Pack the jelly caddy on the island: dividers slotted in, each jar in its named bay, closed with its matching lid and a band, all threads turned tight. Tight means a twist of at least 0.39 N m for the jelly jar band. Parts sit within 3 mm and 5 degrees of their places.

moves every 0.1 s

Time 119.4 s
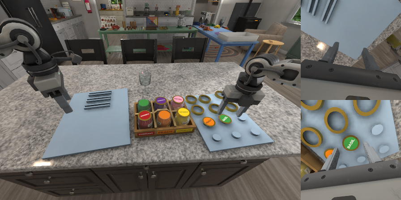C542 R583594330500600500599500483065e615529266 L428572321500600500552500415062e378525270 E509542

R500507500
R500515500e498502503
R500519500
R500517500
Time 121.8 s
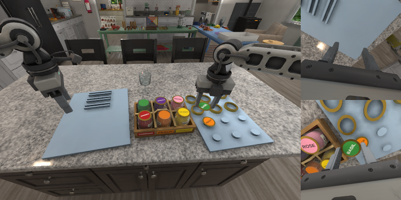C542 R556585333500600500599500483052e602525279 L428571321500600500552500415062e378525270 E509542

R448488507e466489523
R447493507e464495522
R447496507e462498520
R447498506
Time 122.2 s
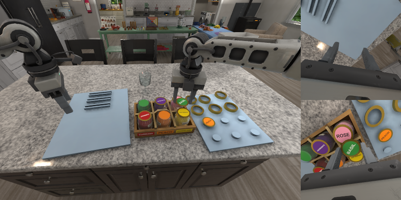C542 R533582336500600500599500483052e586522288 L428572321500600500552500415062e378525270 E509542

R447499507
R447500507
R447500507
R448500507
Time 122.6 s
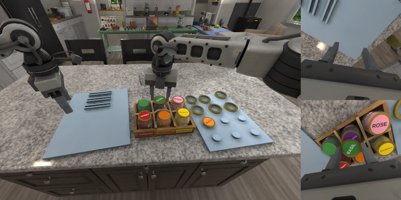C542 R507581340500600499599500483052e566523295 L428572321500600500552500415062e378525270 E509542

R451500506
R463499504
R477499503
R489500502
